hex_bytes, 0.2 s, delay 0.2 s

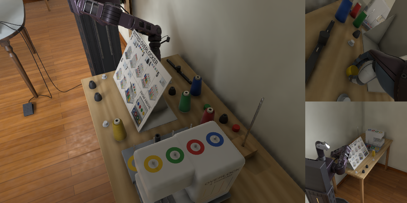R 12 749 999, 0 100 -1, 1 -1 -100, 25, tips 12 20 104, 20 57 105, 5 57 105, -9 34 54, -18 33 49. Base. Camera 769, -2 72 70, 100 2 0

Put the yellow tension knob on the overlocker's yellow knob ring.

8038046D2800800800DFD7FE80E7F48008008008008008008017FF7F380A8017ED800800800
